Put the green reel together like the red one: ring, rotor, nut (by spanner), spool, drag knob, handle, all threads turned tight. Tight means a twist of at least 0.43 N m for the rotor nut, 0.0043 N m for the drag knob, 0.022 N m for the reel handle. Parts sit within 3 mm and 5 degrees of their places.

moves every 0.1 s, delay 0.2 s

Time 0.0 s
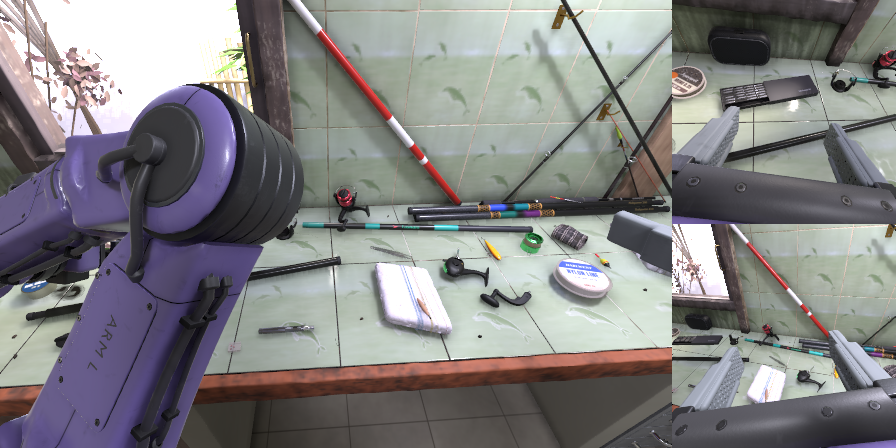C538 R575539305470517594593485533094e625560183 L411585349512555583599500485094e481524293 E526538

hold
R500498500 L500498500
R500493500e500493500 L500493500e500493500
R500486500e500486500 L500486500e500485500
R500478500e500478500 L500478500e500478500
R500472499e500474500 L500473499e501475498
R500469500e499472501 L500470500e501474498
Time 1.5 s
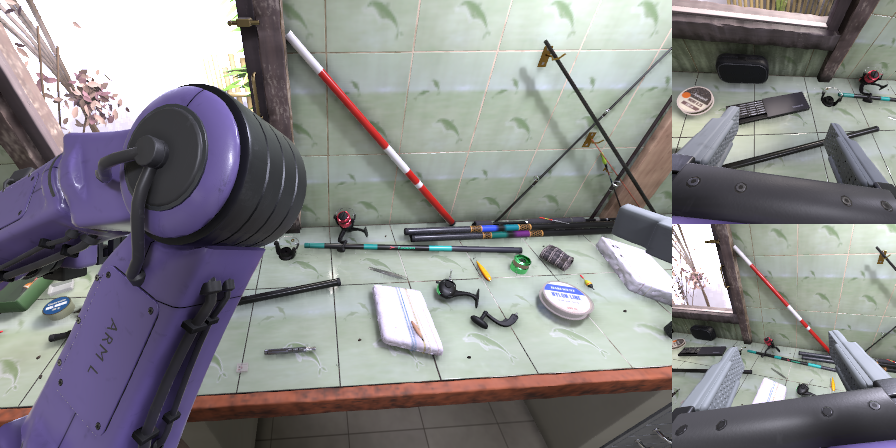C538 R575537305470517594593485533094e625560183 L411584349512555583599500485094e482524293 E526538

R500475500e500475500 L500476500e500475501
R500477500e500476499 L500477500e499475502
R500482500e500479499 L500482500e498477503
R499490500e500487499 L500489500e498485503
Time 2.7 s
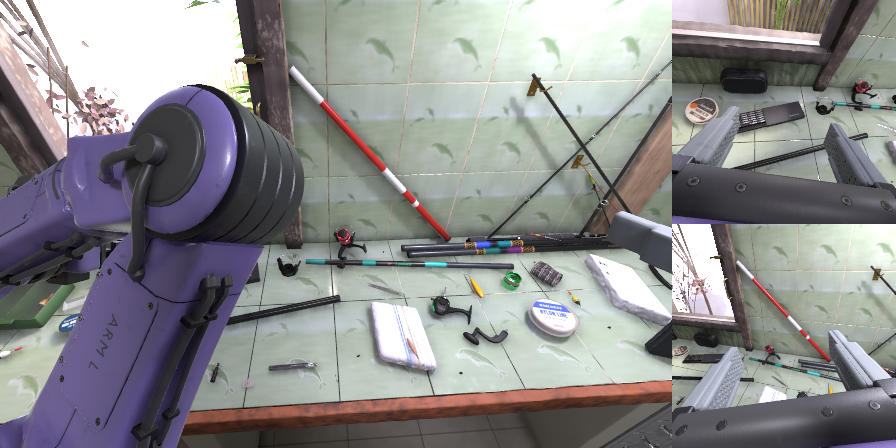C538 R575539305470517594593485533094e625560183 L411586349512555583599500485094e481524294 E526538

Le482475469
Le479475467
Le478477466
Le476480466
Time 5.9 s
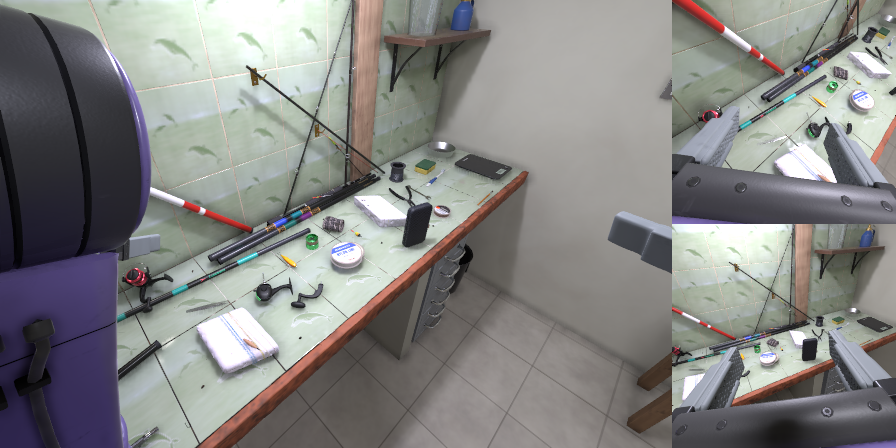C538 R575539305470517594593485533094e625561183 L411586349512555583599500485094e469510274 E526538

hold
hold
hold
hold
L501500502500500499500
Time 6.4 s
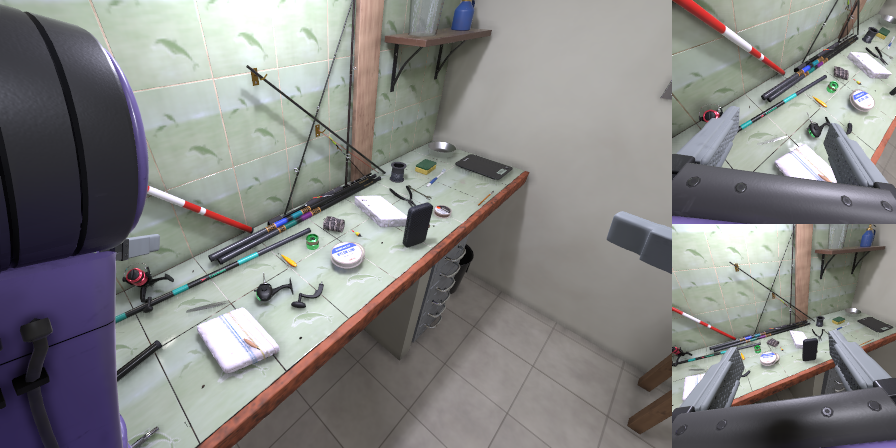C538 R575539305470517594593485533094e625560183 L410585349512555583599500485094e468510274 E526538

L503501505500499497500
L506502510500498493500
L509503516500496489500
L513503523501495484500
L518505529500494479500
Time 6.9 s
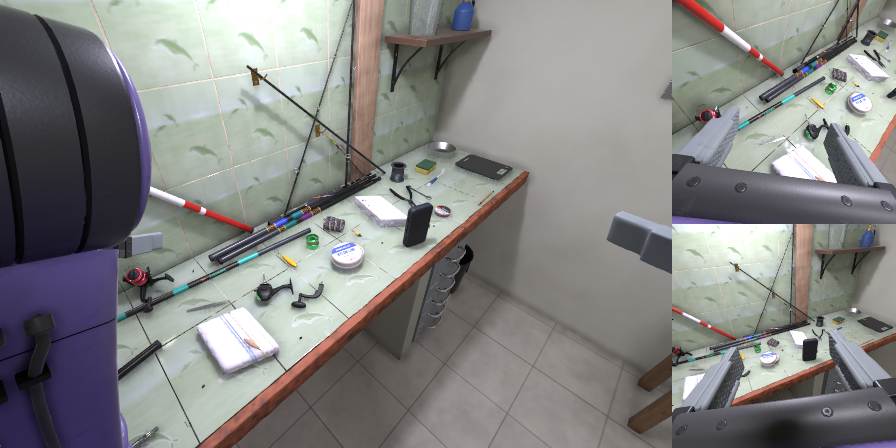C538 R575539305470516594593485533094e625561183 L412586351513555583599497486094e468510275 E526538

L522507533500493475500
L527508537499491470500
L532511541499490465500
L538512544498489460500
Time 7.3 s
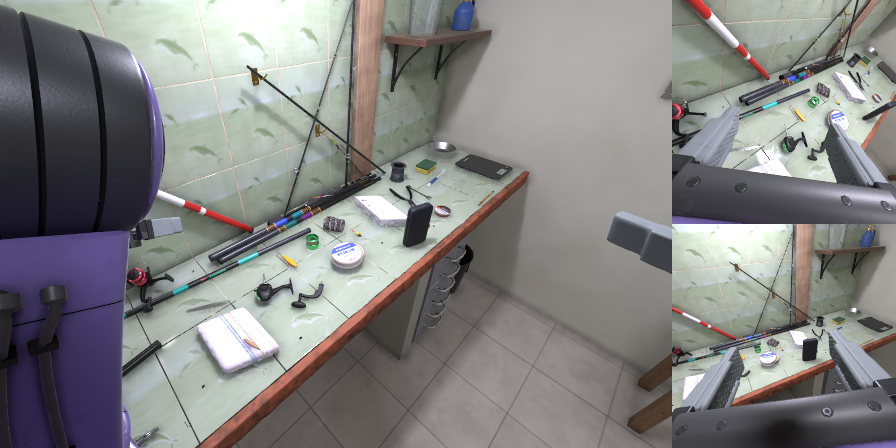C538 R575539305470517594593485533094e625561183 L417587360520551584596473494094e467512281 E526538

L543515546497488454500
L547516546495488448500
L551517545493487443500e488515531
L553517544491487438500e489518532
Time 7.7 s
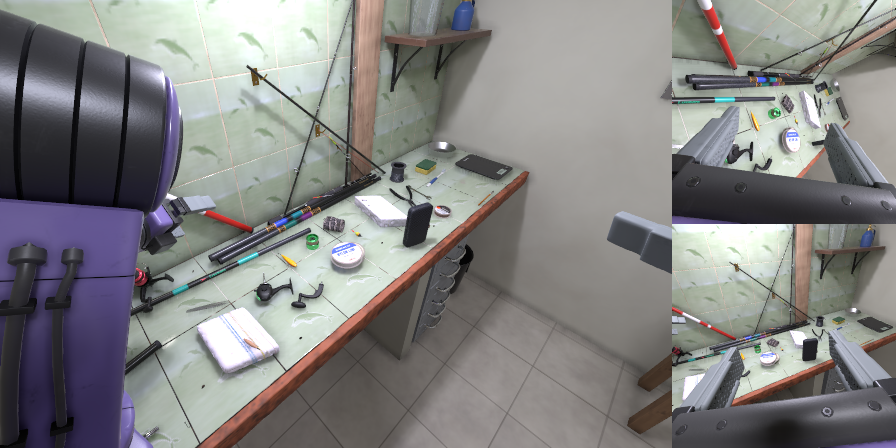C538 R575539305470517594593485533094e625561183 L431592376531541586572431507094e465515290 E526538

L554517542490486432500e490521533
L552517539488485427500e488524533
L548516536487485422500e487525531
L542515533486485418500e486527530
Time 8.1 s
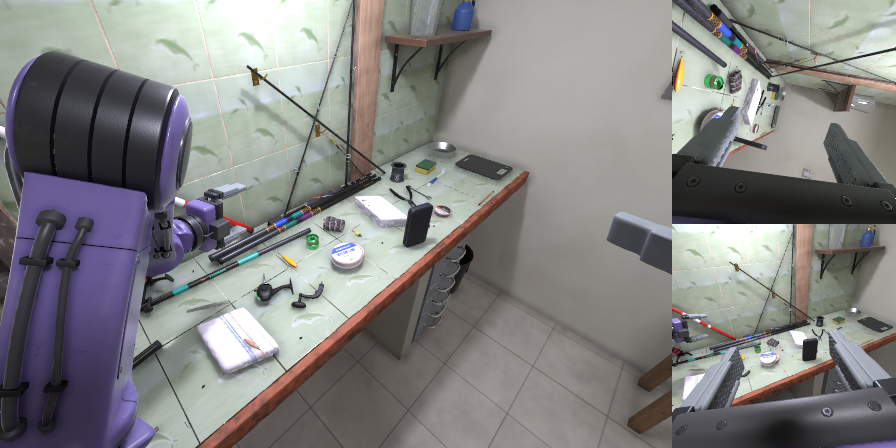C538 R575539305470517594593485533094e625561183 L452599394541519589490404525094e460524305 E526538

L535515530486484414500e485529529
L526515527487483411500e485530527
L516517523488482408500e484531525
L506519519491480407500e483531522
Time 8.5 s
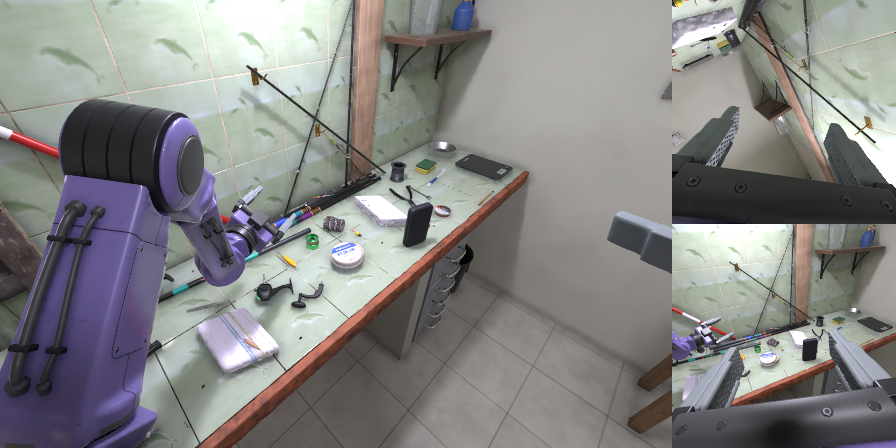C538 R575539305470517594593485533094e625560183 L466604405532499595416454528094e456531313 E526538

L496523514494477406500e482532520
L488527509497473407500e481531517
L482530504501470409500e481531515
L478530499506465411500e480529512
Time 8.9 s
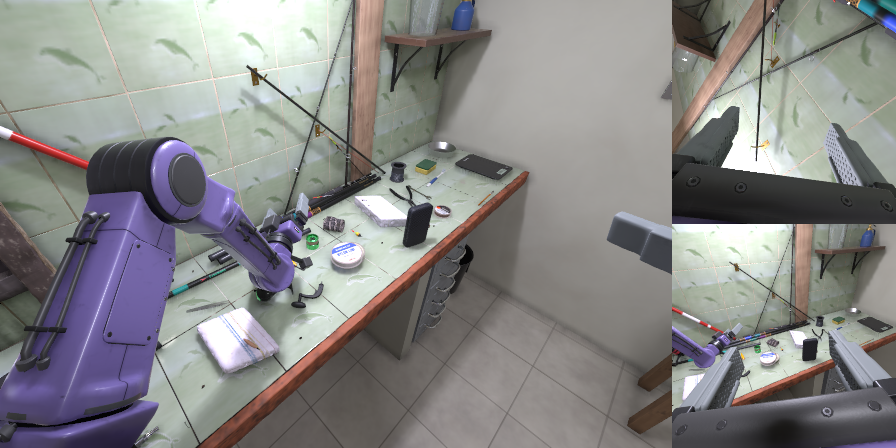C538 R575539305470517594593485533094e625561183 L469611413499491600423564505094e450543322 E526538

L475528494511458414500e481526509
L475525489514452417500e481522506
L478525483515448423500e481519504
L484525478515445429500e481518503
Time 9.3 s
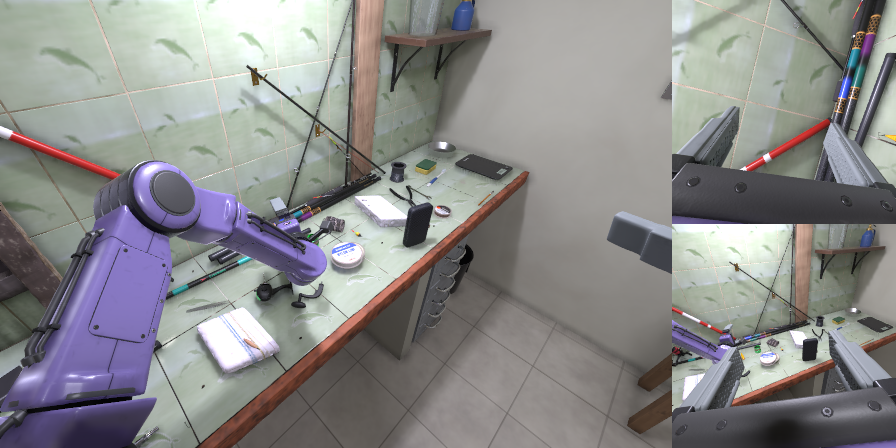C538 R575539305470517594593485533094e625561183 L462622413456513589528596499094e442553327 E526538

L491523475513443436500e482517502
L498520474511443443500e483515501
L504516474508444450500
L508511475505446457500
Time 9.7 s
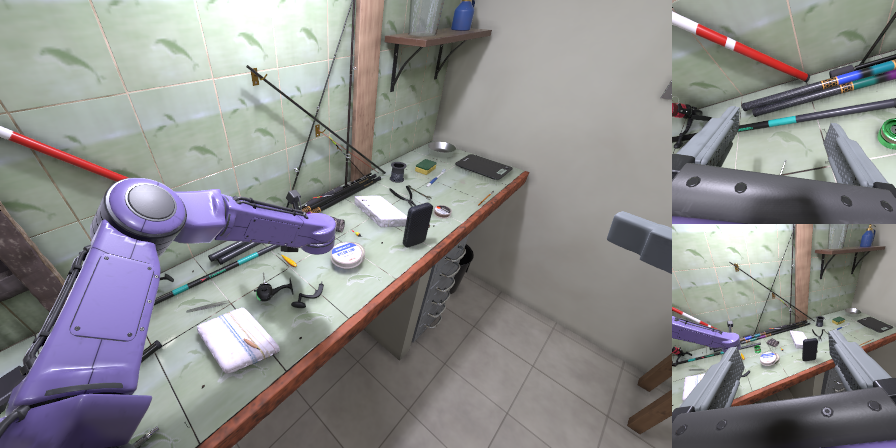C538 R575539305470517594593485533094e625561183 L456631406436554555576535554094e435560328 E526538

L511506478502450463500
L513501481499454468500
L513497484497459473500
L512495488496465477500
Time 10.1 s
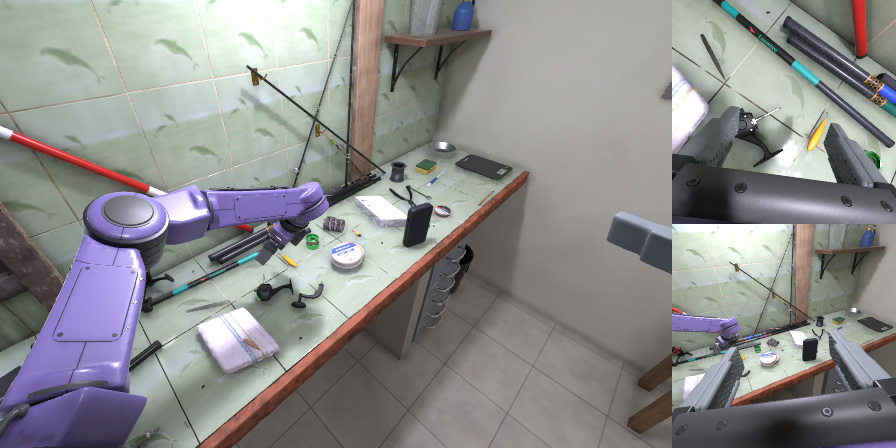C538 R575539305470517594593485533094e625561183 L458635397452585520530495595094e429565328 E526538

L510494490496471482500
L508493493497477486500
L506494495497483490500
L504496497498489494500
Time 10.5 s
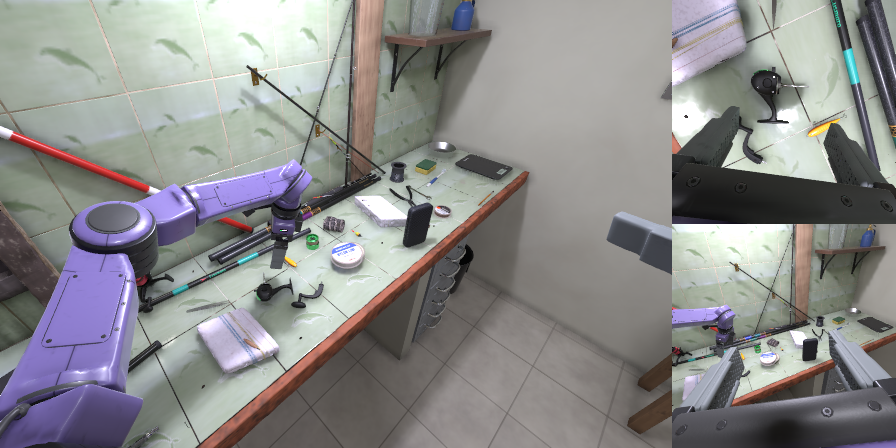C538 R575539305470517594593485533094e625561183 L462634392476597498481497598094e425568327 E526538

L502498499499495497500
hold
hold
L500511500500500500460
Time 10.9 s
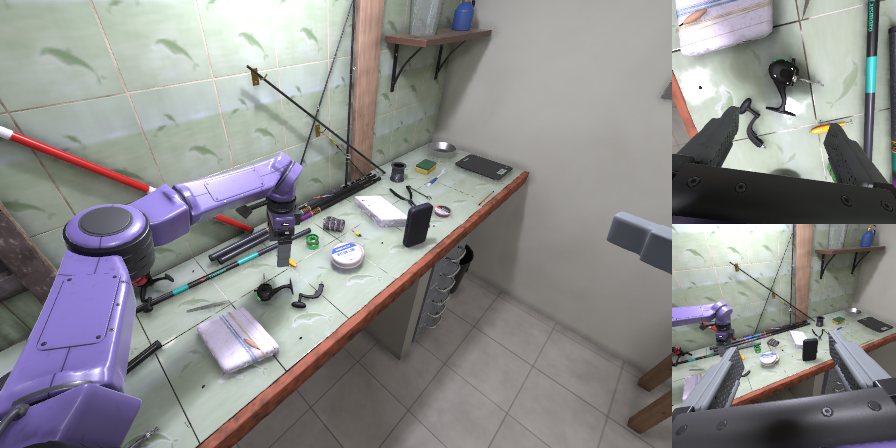C538 R575539305470517594593485533094e625561183 L464632391486599492465502594094e424569327 E526538

L500524500500500500460
L500538500500500500460
L500544500500501500477
L500543500
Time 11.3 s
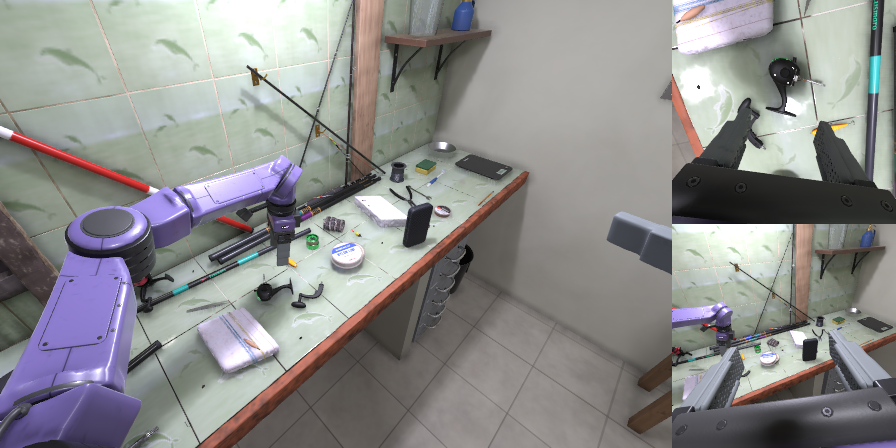C538 R575539305470516594593485533094e625561183 L464636391487599492465502594055e424570327 E526538

L500538500
L500529500
L500522500
L501513500
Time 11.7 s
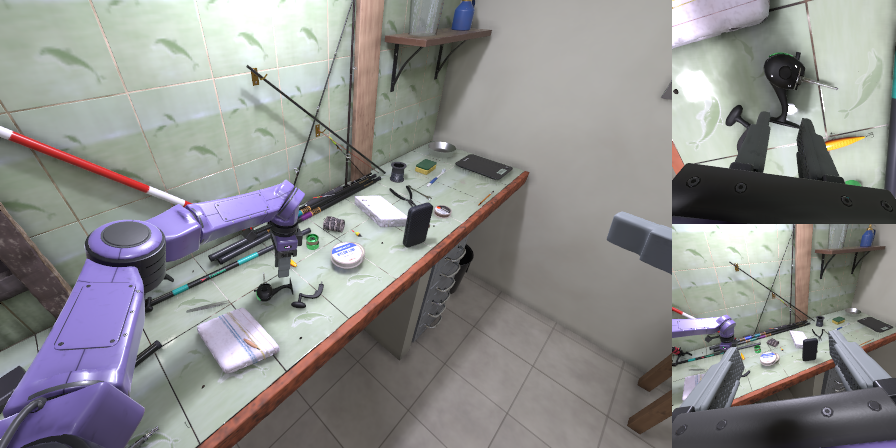C538 R575539305470517594593485533094e625561183 L464651391486599492465503594032e426577328 E526538

hold
hold
hold
hold
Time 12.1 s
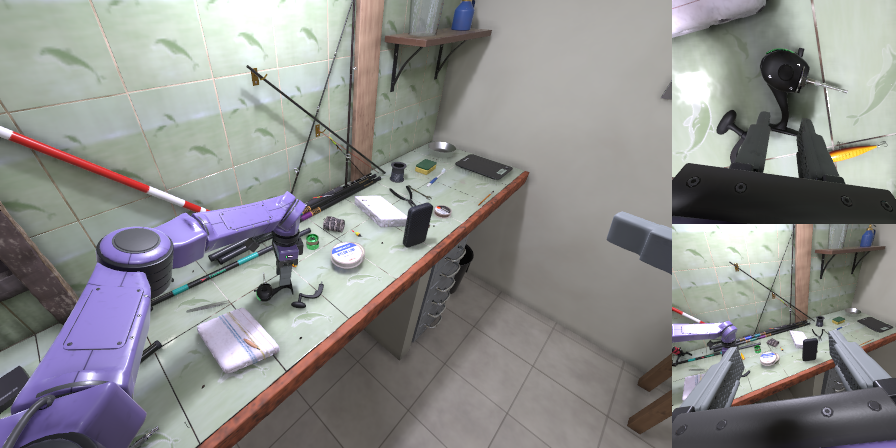C538 R575539305470517594593485533094e625561183 L464657391486599492465503594032e427580328 E526538

hold
L499508499
L499516499
L499520498
L500519499
L500515499
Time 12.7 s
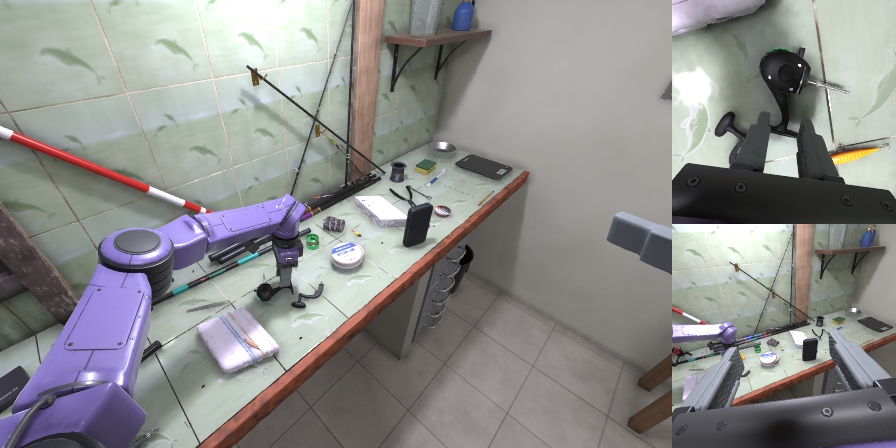C538 R575539305470517594593485533094e625561183 L464660391486599492465503594032e427581328 E526538

L500512499
L500507500
hold
hold
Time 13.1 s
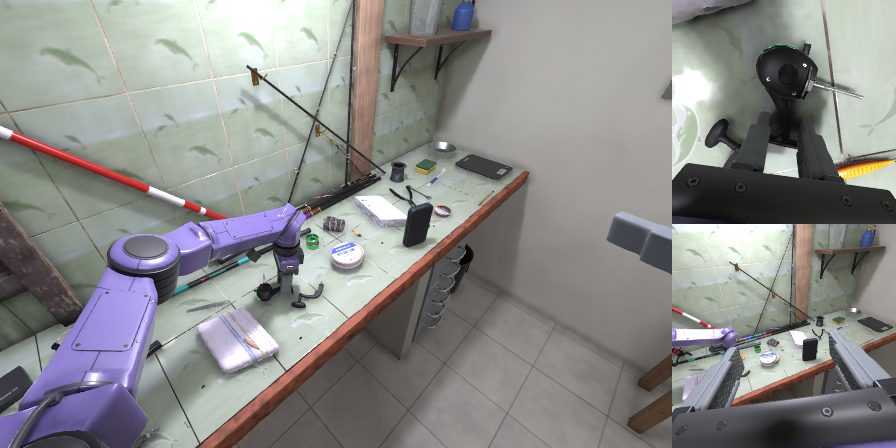C538 R575539305470517594593485533094e625561183 L464666390486599492465503594032e428583328 E526538

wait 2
L500500500
L500501500
L500503500
L500503500
L500503500
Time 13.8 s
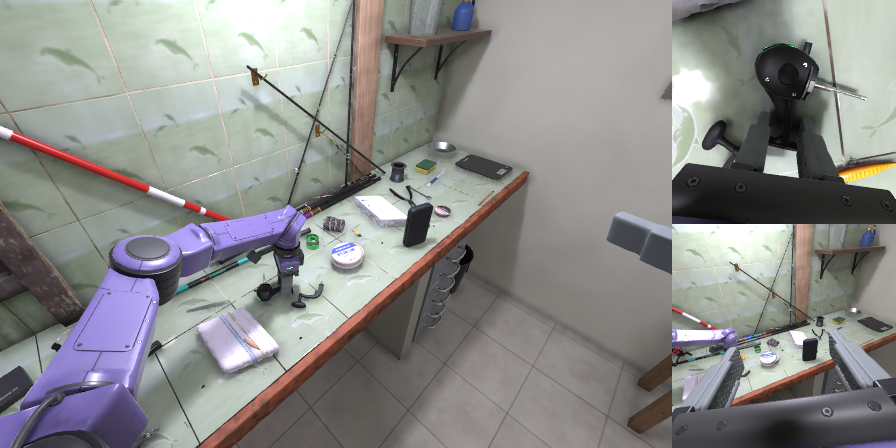C538 R575539305470517594593485533094e625561183 L464667390486599492465502594032e428584328 E526538

L500502500
L500502500
L500503500
L500504500
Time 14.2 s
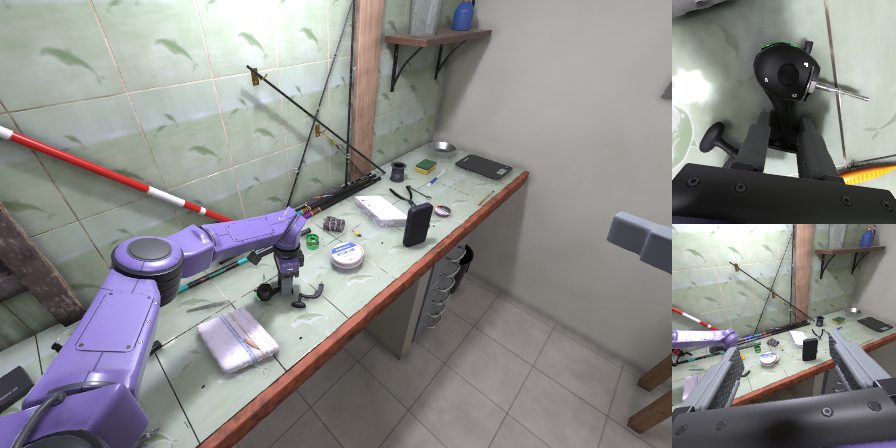C538 R575539305470517594593485533094e625561183 L464668390486599492465502594032e429585328 E526538

L500500500
hold
hold
hold
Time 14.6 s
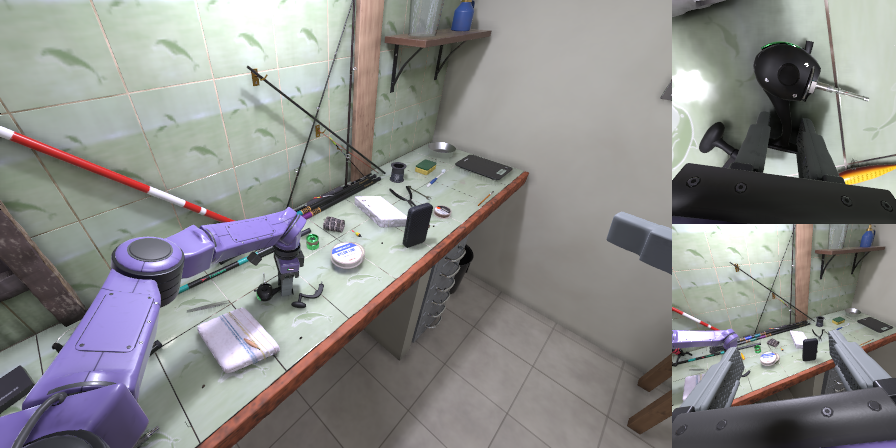C538 R575539305470516594593485533094e625561183 L464668391486599493465502594032e429585329 E526538

hold
hold
L500500500500501500500
L500499500500501500468
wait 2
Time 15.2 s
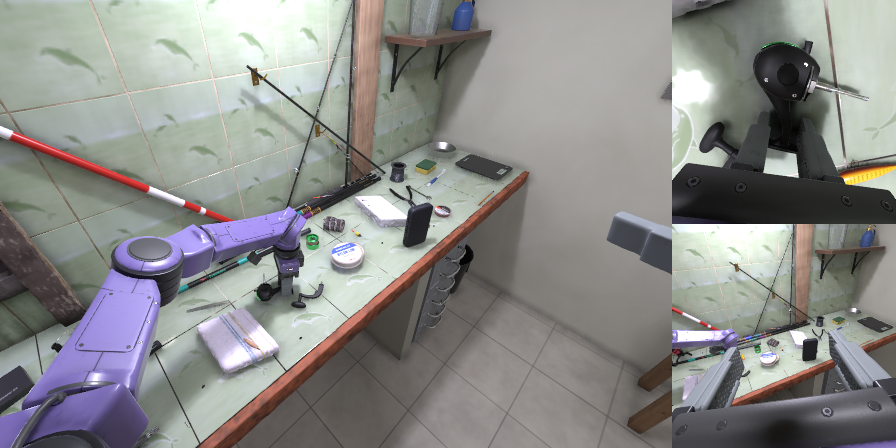C538 R575539305470517594593485533094e625561183 L464668390486599493466502594026e429584328 E526538

hold
hold
hold
hold
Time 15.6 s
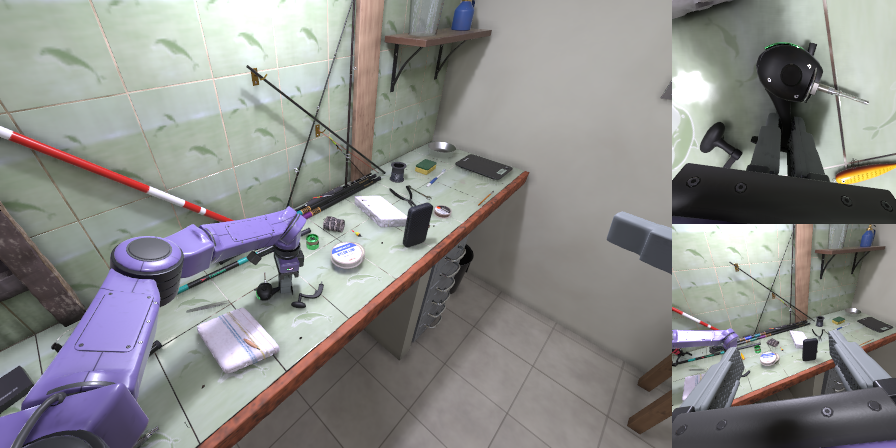C538 R575539305470517594593485533094e625561183 L464668390486599493466502594014e429584328 E526538

hold
L500484500
L500467500
L500448500
L500440498499502499500
L505440495496510493500
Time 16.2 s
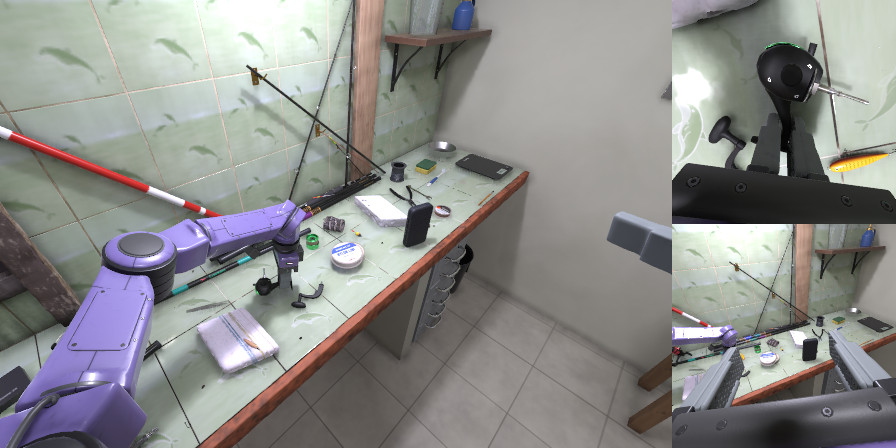C538 R575539305470517594593485533094e625561183 L464658390487599493466502594014e426580328 E526538

L509445491492518486500
L515451485490526480500
L520455480490529476500
L526461474492531474500
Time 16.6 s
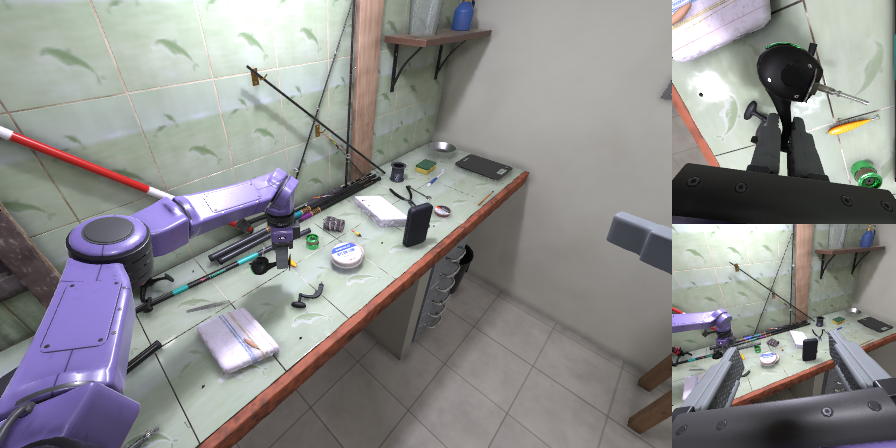C538 R575539305470516594593485533094e625561183 L466640389496599489481510598014e422573326 E526538

L530468469494531473500
L533475465496530472500
L535481462497529470500
L536486461499528469500
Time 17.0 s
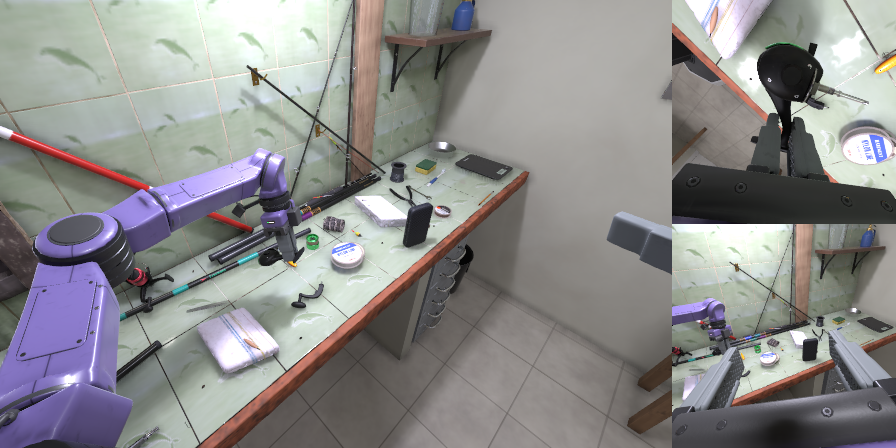C538 R575539305470517594593485533094e625561183 L476626379521595476524519595014e417570324 E526538

L537489461502527468500
L537491461504526468500
L537491460505524467500
L537491460507522466500
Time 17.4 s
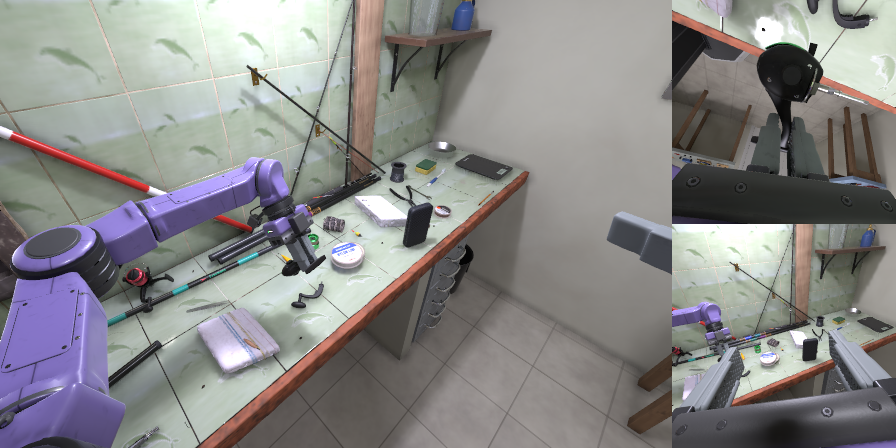C538 R575539305470517594593485533094e625561183 L489621365545582464560502580014e411573321 E526538

L537490461508521465500
L536490462510519465500
L536489462511517464500
L535490461513515464500
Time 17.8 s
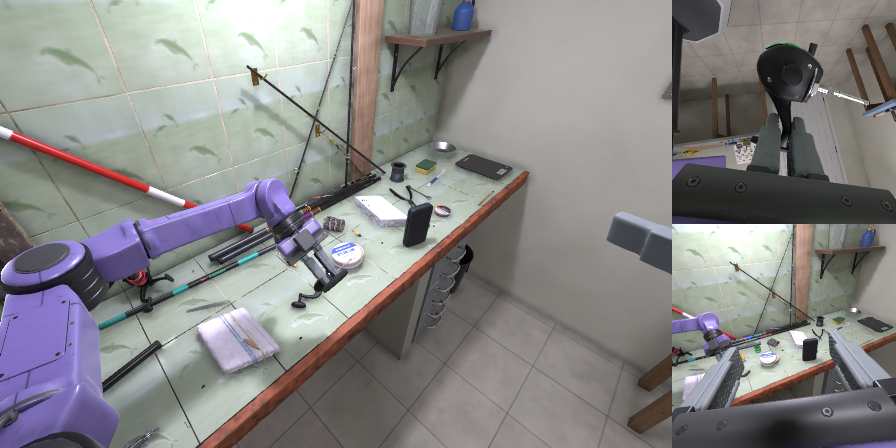C538 R575539305470517594593485533094e625561183 L502618350564562455574466558014e406578318 E526538

L535489461514513463500
L535489462515511463500e499521497
L534489463515508462500e501522498
L532490464514506464500e503521499
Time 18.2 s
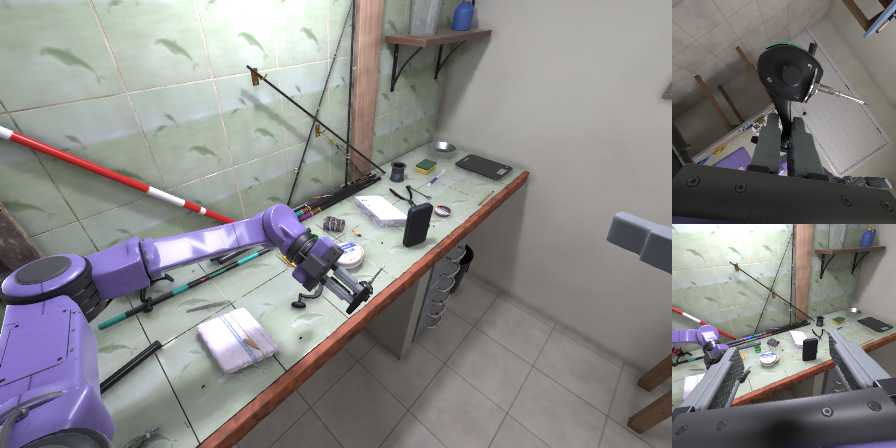C538 R575539305470517594593485533094e625561183 L515614336578537449558427536014e404583317 E526538

L529491467514504467500e506522500
L525492472512502472500e506520500
L519494479509500478500
L511496488505499487500
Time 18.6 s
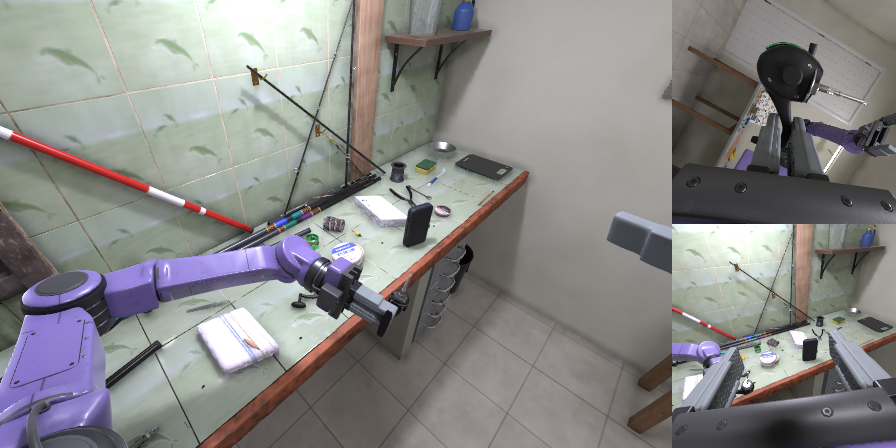C538 R575539305470517594593485533094e625561183 L526610324584511447523404517014e405590316 E526538

hold
L501499498501500498500
hold
hold
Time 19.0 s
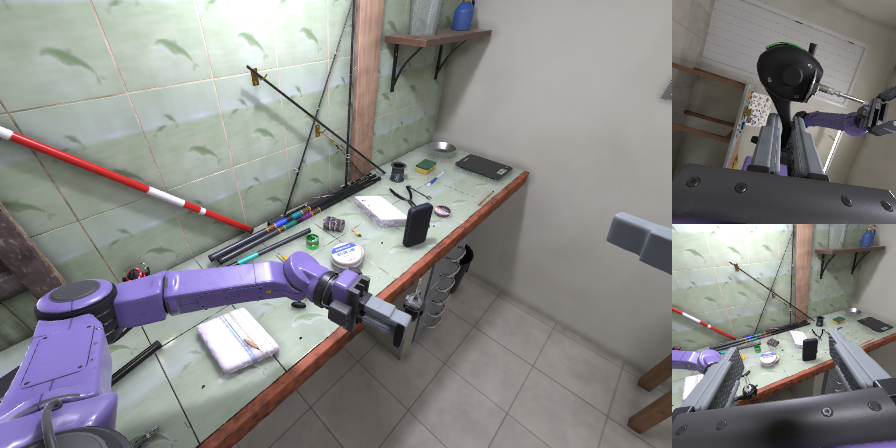C538 R575539305470517594593485533094e625561183 L530609319585501448508401511014e407595316 E526538

E498501
E481507
E451518
E418530
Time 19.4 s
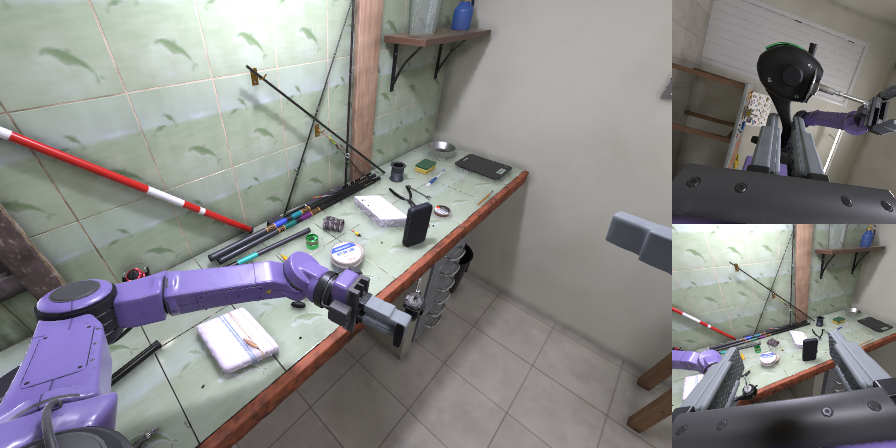C538 R574539305469517594593485533094e626561184 L530609319585501448507401510014e406595316 E526538

E395539
E391540
E407534
E440522
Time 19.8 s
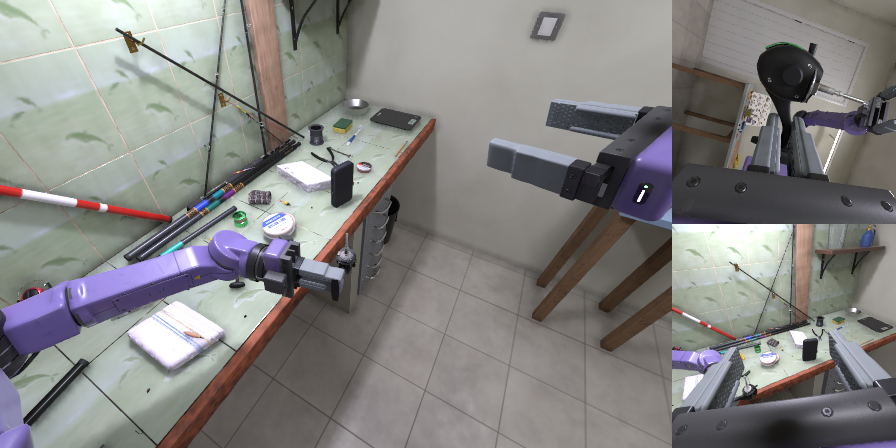C545 R545536327440517578577485562094e633558228 L498606325598501479503401512014e382592281 E507545

hold
hold
hold
hold
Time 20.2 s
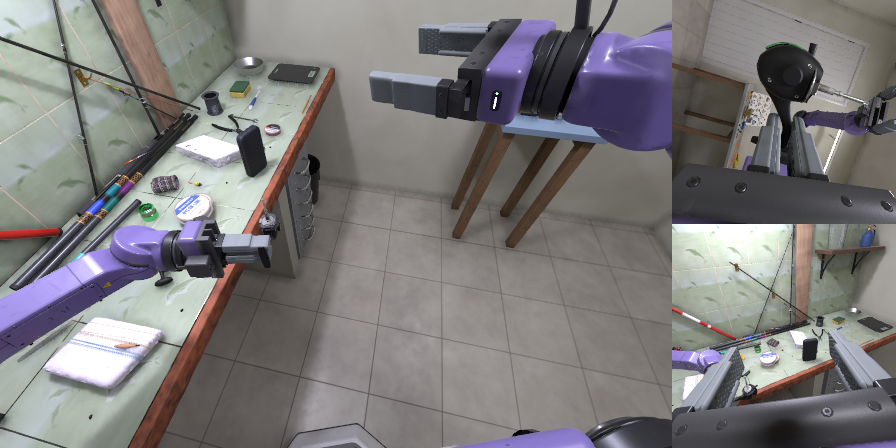C550 R518534336422517560558485580094e628556264 L473604322600501505500401513014e373590250 E492550

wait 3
B500500502
B500500506
B500500511
B500500516
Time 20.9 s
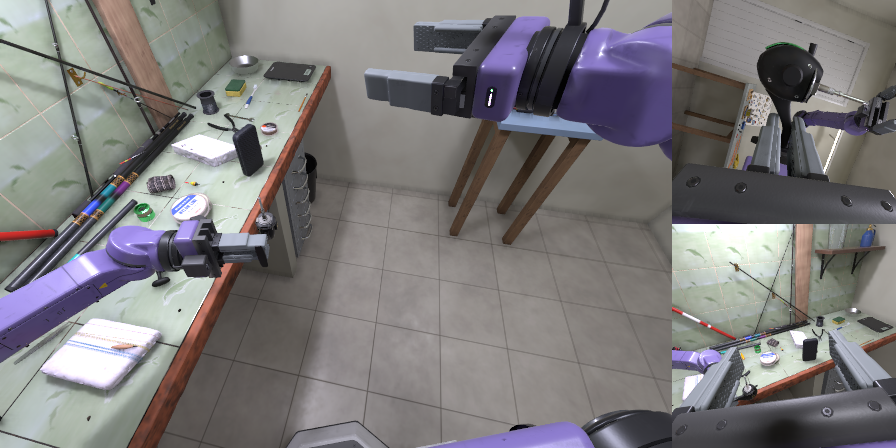C551 R517534336422517560558485580094e628556265 L472604322600501505500401513014e372590250 E491550

B500500520
L499500500 B500500525
R499500500 B500500529
B500500533
